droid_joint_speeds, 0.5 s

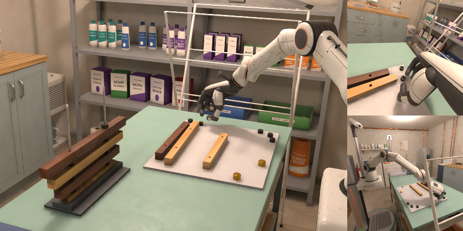R joints 52 59 63 37 35 -46, 661 -558 46, 24 25 -94, 73 -68 0, 19, tips 24 39 154, 24 95 157, 9 62 105, -14 57 94, -30 55 85. Torso joints 575. Base. Camera 221 1047 664, 32 -88 -34, -94 -35 2

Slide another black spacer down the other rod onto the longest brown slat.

[-0.03, 0.24, -0.29, -0.07, 0.02, 0.09, 0.88, 0.000, 0.004, 0.001, 0.000, -0.001, 0.001, -0.001, 0.000, 0.002, 0.000, 0.000, 0.000, -0.001, 0.000, 0.000, 0.000, 0.000, 0.000, 0.000]
